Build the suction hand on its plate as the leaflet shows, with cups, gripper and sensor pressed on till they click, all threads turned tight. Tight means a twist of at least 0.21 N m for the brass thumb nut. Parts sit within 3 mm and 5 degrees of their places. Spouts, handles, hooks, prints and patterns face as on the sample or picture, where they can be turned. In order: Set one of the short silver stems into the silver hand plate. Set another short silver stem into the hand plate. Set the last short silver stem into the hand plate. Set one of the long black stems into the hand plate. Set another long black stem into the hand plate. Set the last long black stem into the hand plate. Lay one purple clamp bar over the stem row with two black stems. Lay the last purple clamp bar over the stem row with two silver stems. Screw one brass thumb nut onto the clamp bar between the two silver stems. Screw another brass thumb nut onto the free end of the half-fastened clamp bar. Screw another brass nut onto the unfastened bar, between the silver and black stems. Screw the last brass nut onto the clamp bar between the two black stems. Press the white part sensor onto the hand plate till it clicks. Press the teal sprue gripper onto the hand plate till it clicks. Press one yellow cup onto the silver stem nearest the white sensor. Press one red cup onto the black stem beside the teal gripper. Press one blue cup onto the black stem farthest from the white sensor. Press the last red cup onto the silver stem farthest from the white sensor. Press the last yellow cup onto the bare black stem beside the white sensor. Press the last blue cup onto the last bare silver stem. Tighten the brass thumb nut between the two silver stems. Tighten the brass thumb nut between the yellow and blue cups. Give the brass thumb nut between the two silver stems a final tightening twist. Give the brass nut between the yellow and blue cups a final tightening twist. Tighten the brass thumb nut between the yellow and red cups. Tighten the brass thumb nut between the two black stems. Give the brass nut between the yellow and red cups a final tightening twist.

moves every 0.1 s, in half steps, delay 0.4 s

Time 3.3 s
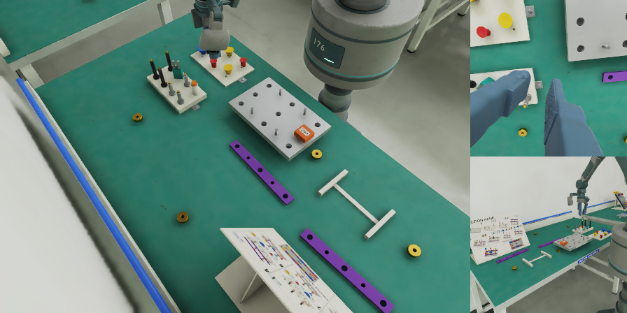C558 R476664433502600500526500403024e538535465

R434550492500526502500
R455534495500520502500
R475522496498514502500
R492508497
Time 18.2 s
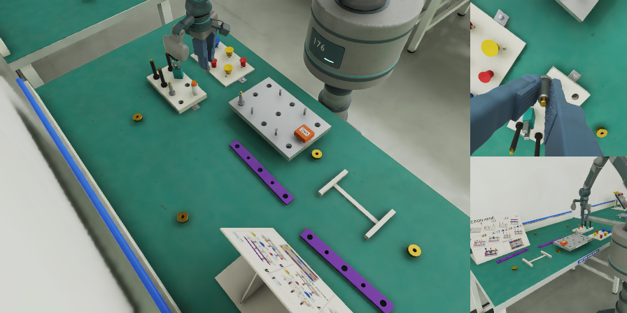C558 R472678442499600500449500414010e530541466

R610502464
R608506464
R608508464
R606510464
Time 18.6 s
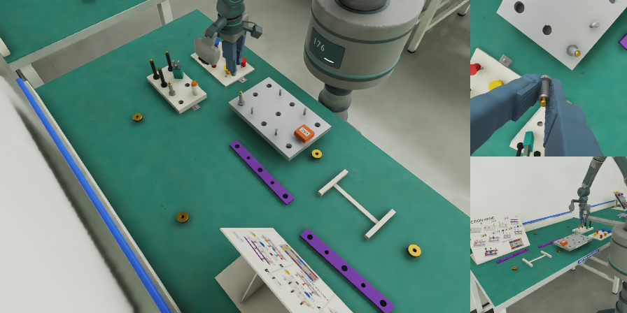C558 R493676434499600500449500414010e542533462

R602514465
R589518471
R573520475
R550518485
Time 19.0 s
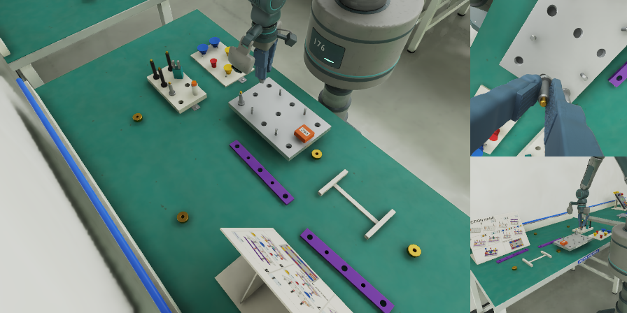C558 R515677426499600500449500414010e552530457

R529516492
R512508498
hold
R500498502
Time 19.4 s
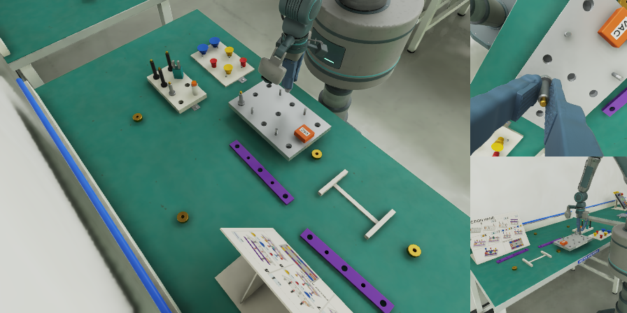C558 R533681420499600500449500414010e559529450

hold
hold
hold
hold
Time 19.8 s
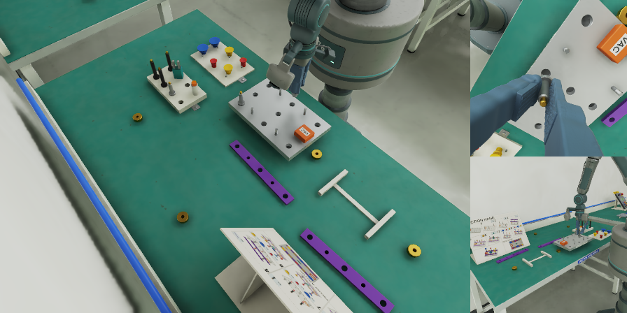C558 R537683419500600500449500414010e559531447

R499498504
hold
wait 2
R500506502
R500518502
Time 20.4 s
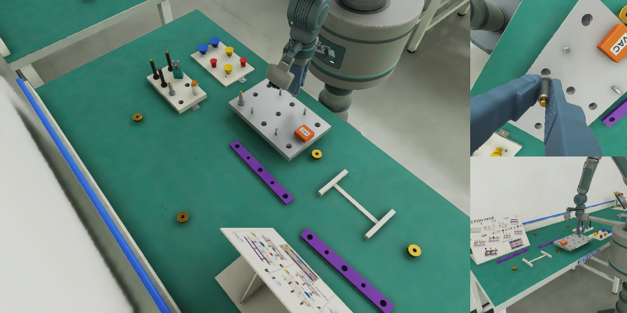C558 R536683419500600500449500414010e559531447

R498534502
R498542500
R500538502
R500528502
R502518502
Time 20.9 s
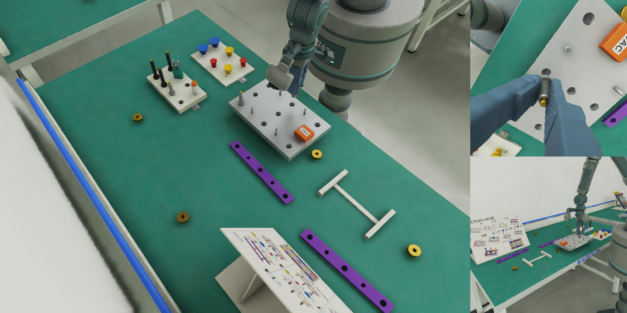C558 R536685419500600500449500414010e558532446

R500514502
R500512502
R500512502
hold
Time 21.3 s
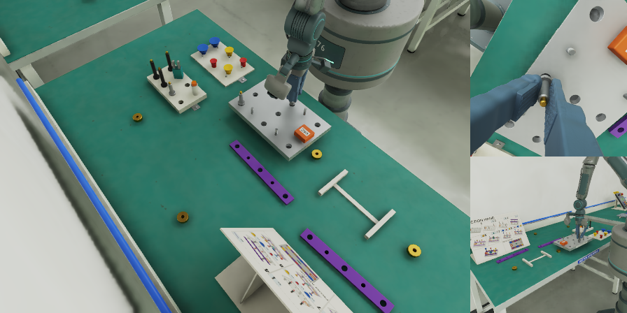C558 R536693419500600500449500414010e554537441

hold
R502500502500500500511
hold
hold
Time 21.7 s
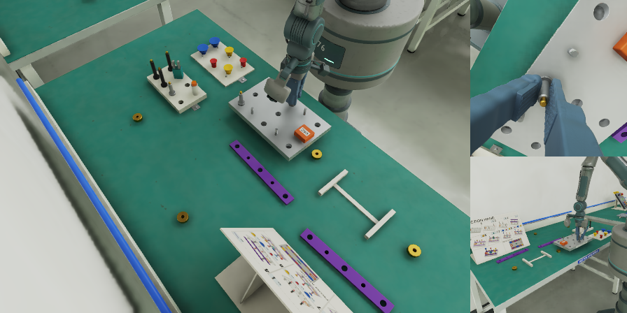C558 R536696419500600500449500414010e552540439

R500498502
R500498502
R500498500
R500498498
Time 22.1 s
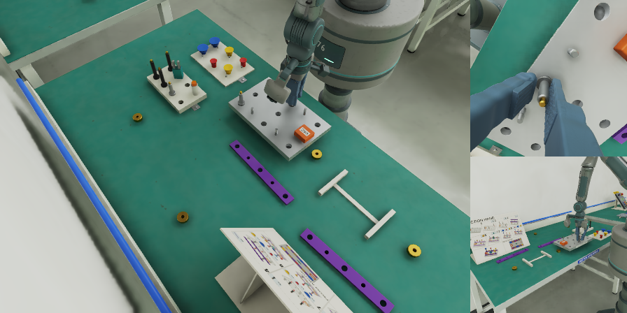C558 R536696419500600500449500414022e552540438

hold
hold
hold
R500486502
R500474502
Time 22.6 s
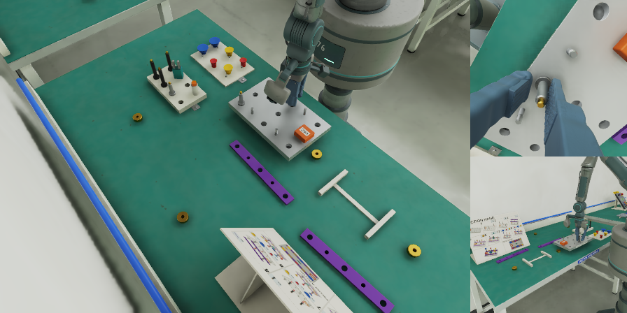C558 R536697418500600500449500414022e552540438

R500454502
R501440504
R495438505
R485448506
R461462508
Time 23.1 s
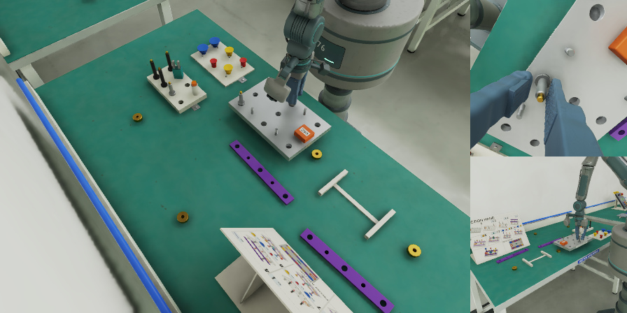C558 R536693418500600500449500414022e553538440

R435470514500500500503
R410478521
R396484523
R388492525
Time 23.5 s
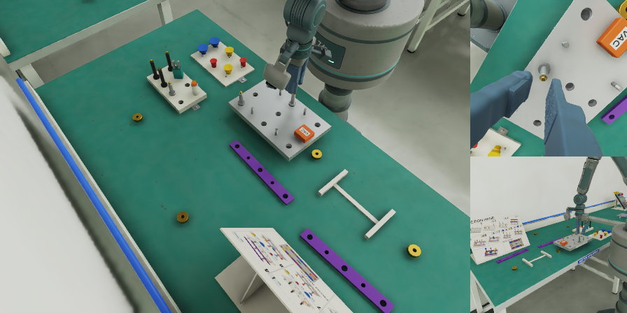C558 R534682419500600500449500414022e558531448

R386498525
R387502527
R388504525
R388506525
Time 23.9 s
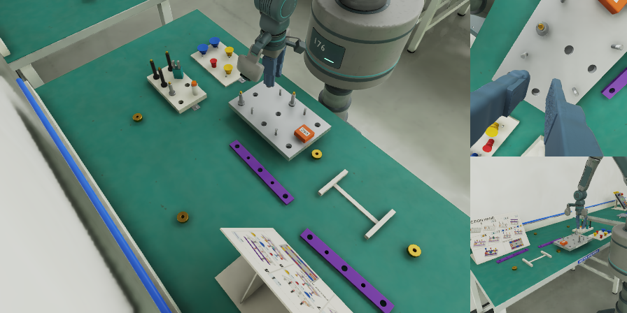C558 R515679422500600500449500414025e552531454

R388508525
R388510525
R388510523
R390512522
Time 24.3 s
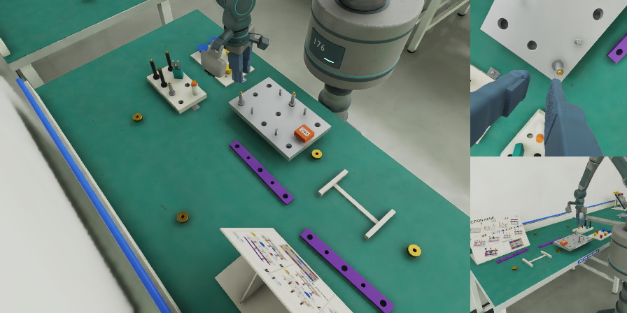C558 R492679428501600500449500414025e540536457

R390514522
R390516524
R394516522
R408514520
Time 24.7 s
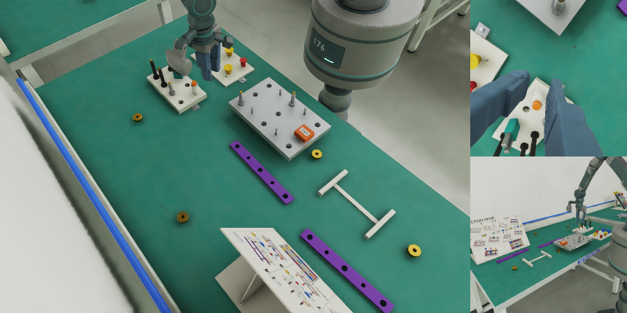C558 R469682432501600500449500414025e528545460

R423514515
R447512512
R471510506
R488504502
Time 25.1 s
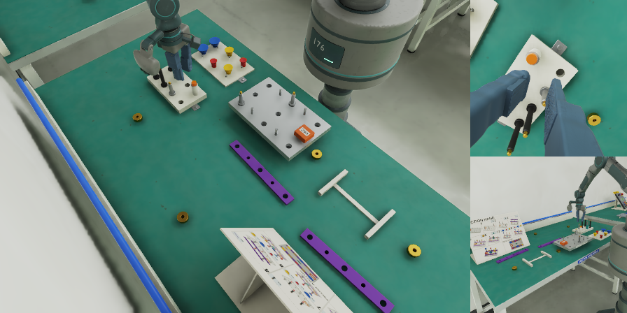C558 R447685437501600500449500414025e516557463

hold
hold
R504496499
hold
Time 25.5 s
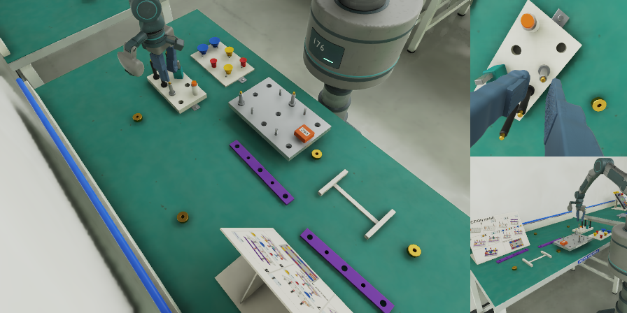C558 R437688440501600500449500414025e510566464

hold
hold
R504496497
R506496497
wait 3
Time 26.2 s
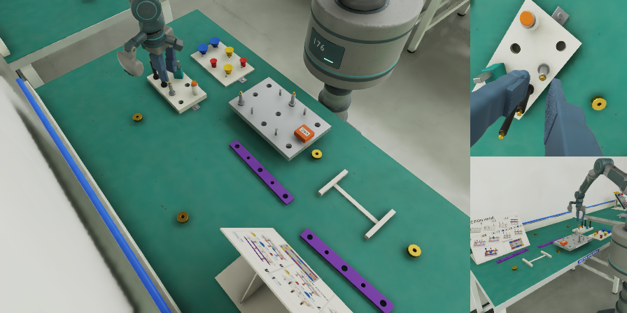C558 R437688440500600500449500414025e510566464

R502506500
R502516502
R504534501
R504546501
R504552501
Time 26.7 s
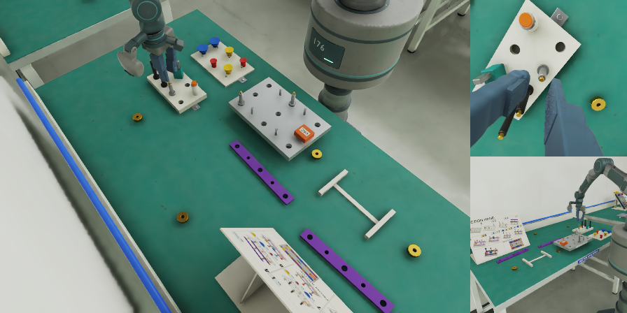C558 R437688439500600500449500414025e510566464

R504546501
R505534503
R505520503
R505508503
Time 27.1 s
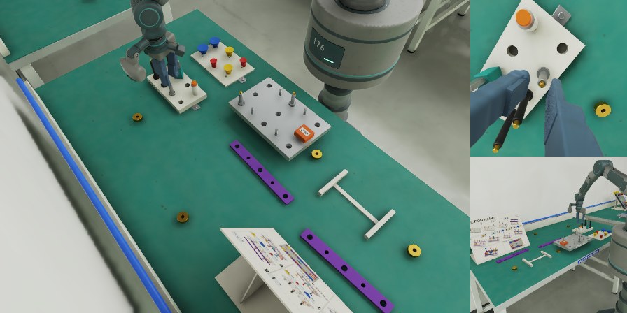C558 R437695439500600500449500414025e508570463

hold
hold
R502496500500500500475
hold
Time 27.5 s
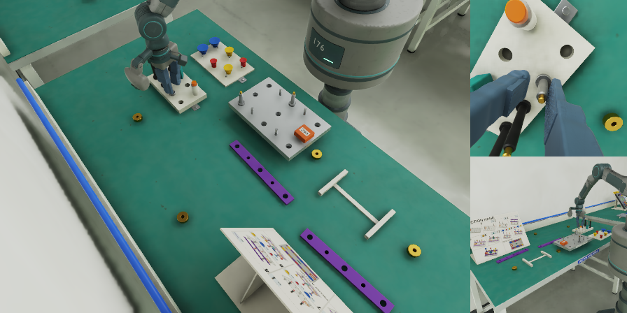C558 R438702440500600500449500414025e506574463

hold
hold
hold
hold
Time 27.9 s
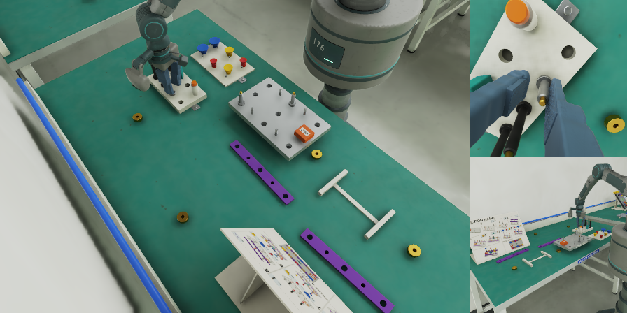C558 R438703440500600500449500414024e506575463

R504486499
R504472499
R506450499
R512436496
R531426489
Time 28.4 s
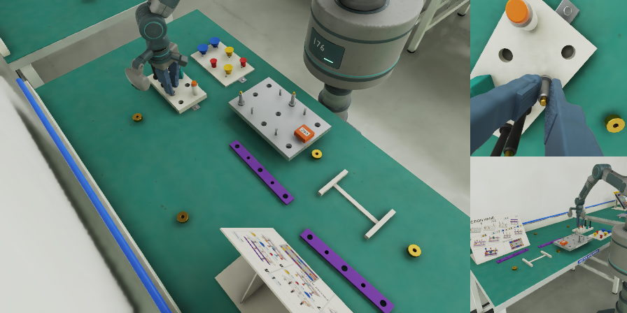C558 R438703440500600500449500414010e506575463

R554428482
R579436472
R596446466
R608460462
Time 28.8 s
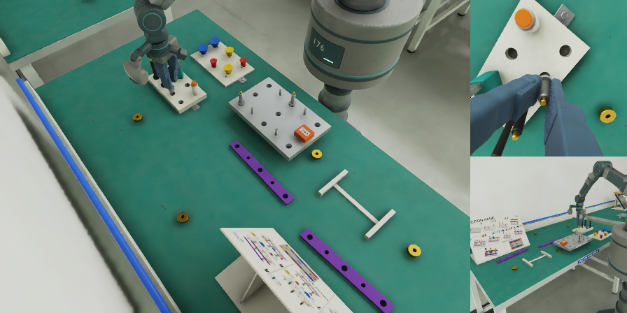C558 R438695440500600500449500414010e508569464

R610470462
R612478461
R612482461
R614486461
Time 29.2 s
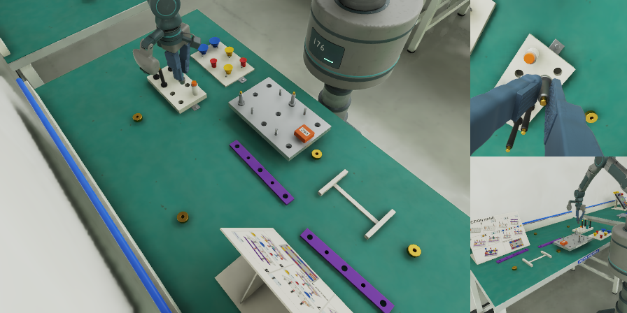C558 R452682435499600500449500414010e519554462

R614490461
R614494461
R614498461
R612500461
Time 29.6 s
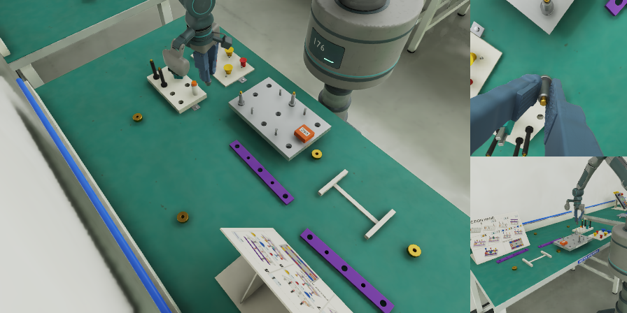C558 R474678427499600500449500414010e531543458

R612500461
R612502461
R612504461
R612506461
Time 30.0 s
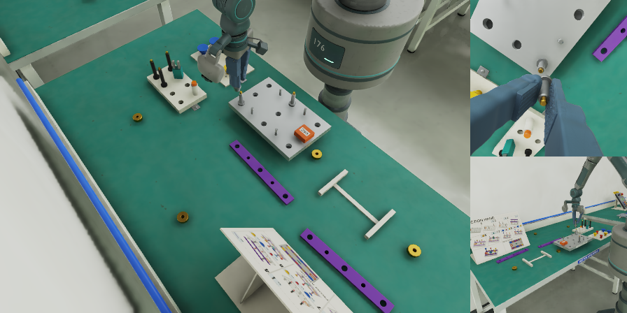C558 R496677419499600500449500414010e543536454

R612508461
R612510461
R608512464
R594512468
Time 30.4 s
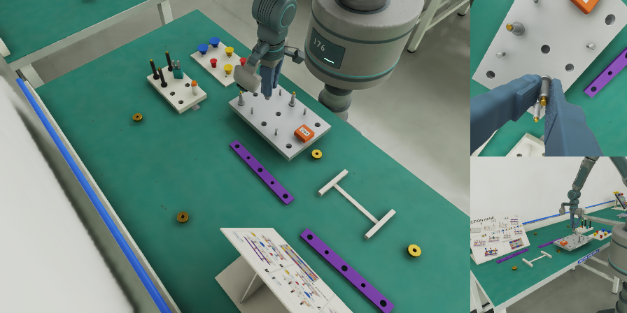C558 R518678411499600500449500414010e554533448

R579512472
R554510482
R535508491
R516504498
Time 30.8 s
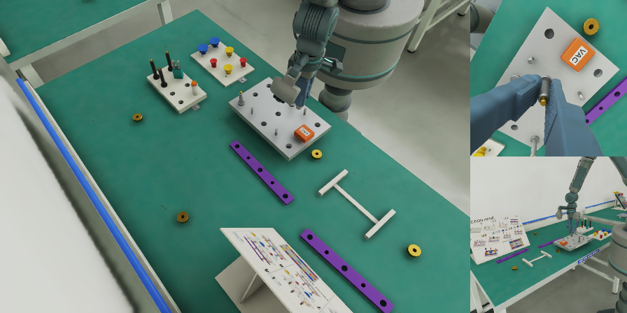C558 R540680402499600501449500414010e565532442

hold
hold
hold
hold
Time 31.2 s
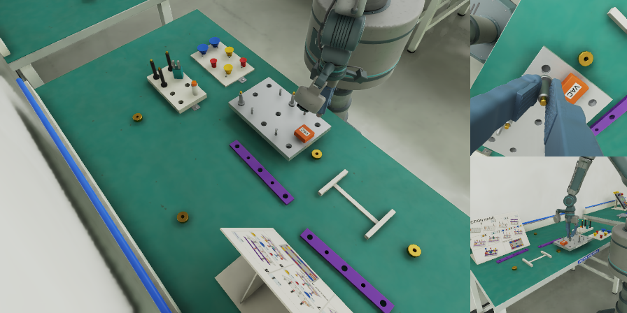C558 R553682398499600500449500414010e570533437

hold
R499498504
R497498505
hold
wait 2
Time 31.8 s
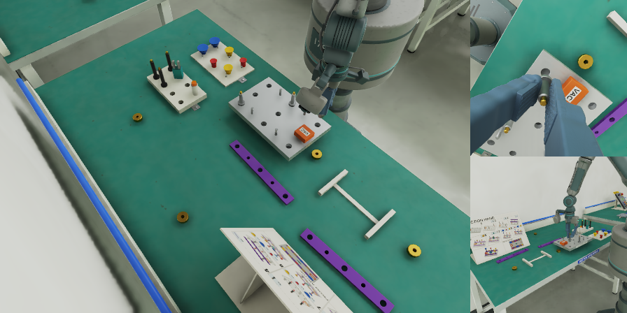C558 R553683398500600500449500414010e571533437

R500506502
R500516502
R500534502
R500542502
R500540502
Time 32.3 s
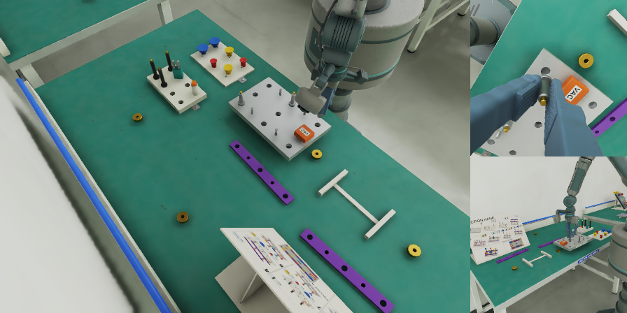C558 R553683398500600500449500414010e570533437

R498526502
R501518504
R501514504
R500512502
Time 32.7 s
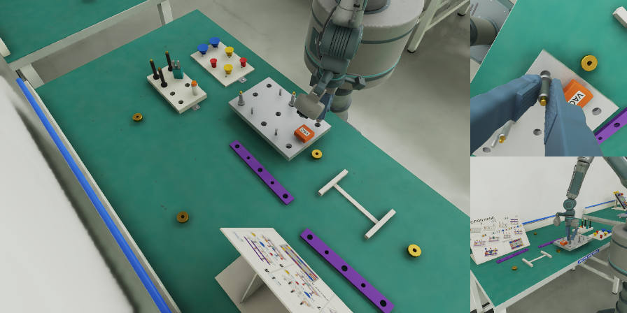C558 R553689398500600500449500414010e568537432

R500510502
R500506502
hold
hold
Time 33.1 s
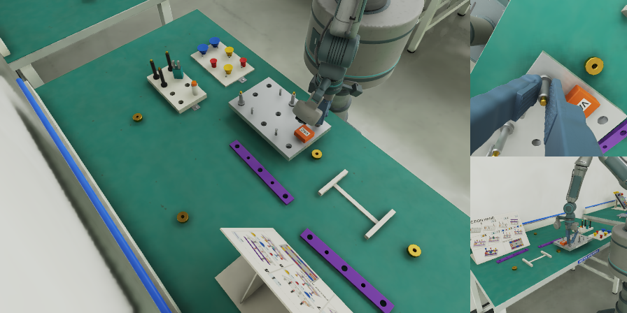C558 R553694398500600500449500414010e567541429

R500498502
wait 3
R500498502500500500511
R500500502
hold
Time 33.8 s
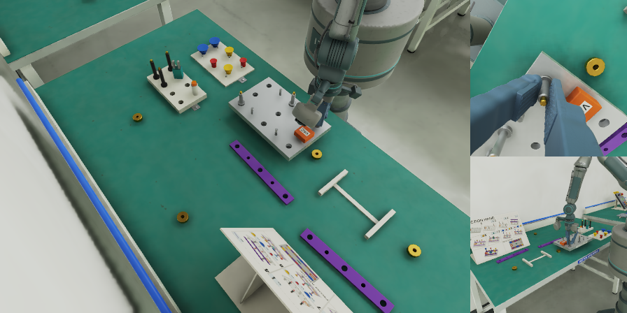C558 R553696398500600500449500414010e566542428

hold
R500498502
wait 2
R498498500
hold
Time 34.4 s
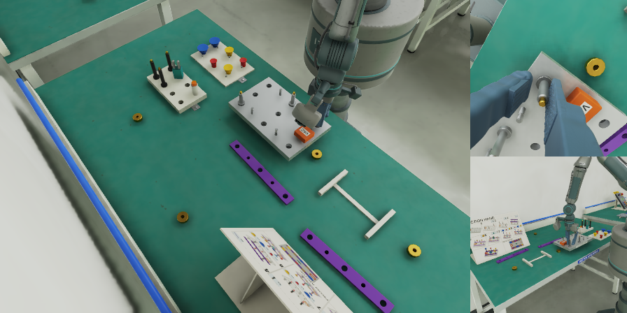C558 R553696398500600500449500414022e566542428

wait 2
R500486502
R500474502
R500452502
R501440504
R495436505500502500500
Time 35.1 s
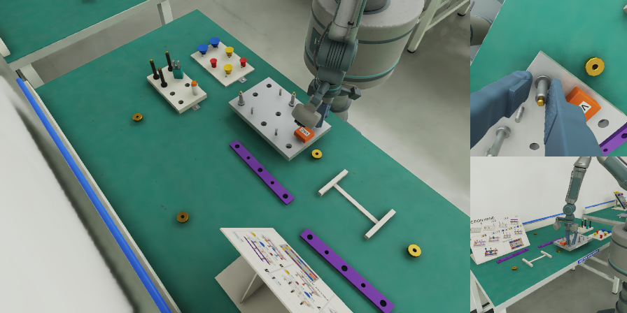C558 R552696397500600500449500414022e566542427

R483444511500506500500
R458452518500514500500
R436458530500522500503
R415468539500528500500
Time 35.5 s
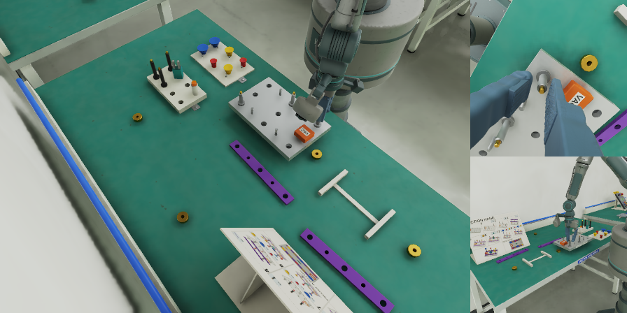C558 R552688397500600500449500414022e568537433

R401476545500530500500
R396482546500528500500
R394486546500524500500
R394490546500522502500
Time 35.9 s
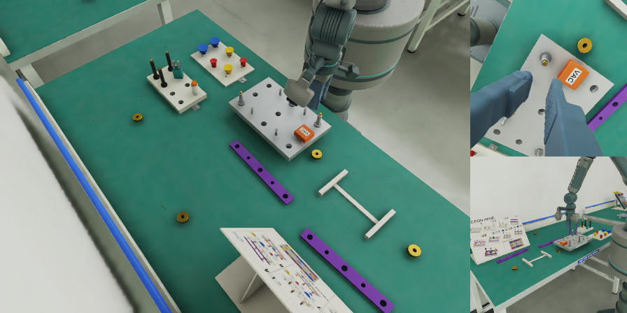C558 R545678400500600500442500419022e567531442

R394494548500522502500
R394496548500522502500
R396498548502522502500
R396500546502520502500
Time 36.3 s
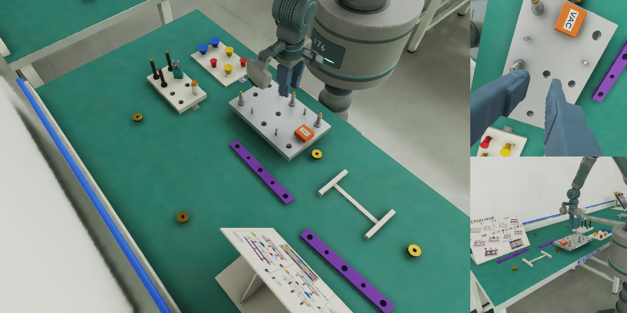C558 R525675409501600500427500431025e558530449

R396502546502520502500
R394504546500520502500
R394504546500520502500
R396504546500520502500
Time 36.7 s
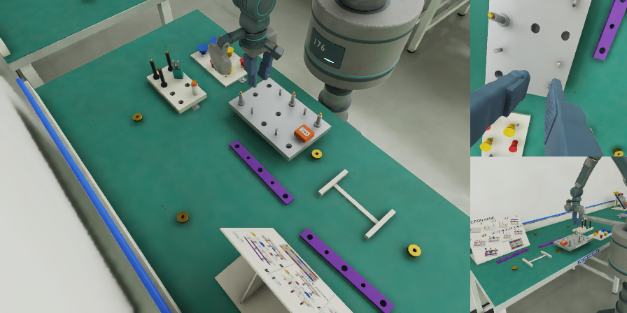C558 R503674419501600499418501443025e547533455

R396504546501520504500
R396506546501520504500
R398506545500522502500
R397508543500524502500
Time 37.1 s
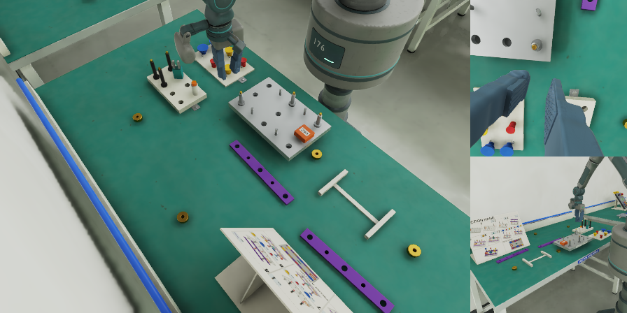C558 R482675428501600500410501456025e536538459

R397508543500524502500
R397510543500526502500
R401510543500528502500
R412510537500526502500
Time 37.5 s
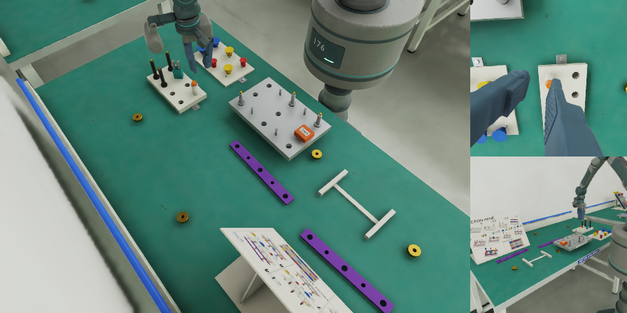C558 R461676437501600500405501469025e525546464

R430510531500524502500
R452508519500518502500
R471506512502512502500
R489502506
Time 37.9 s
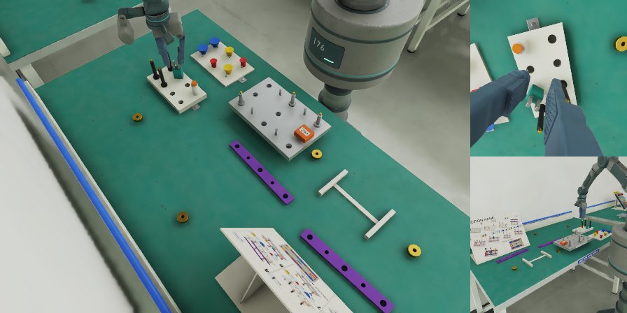C558 R440679446501600499401501487025e513558469

R498498502500502502500
hold
hold
hold
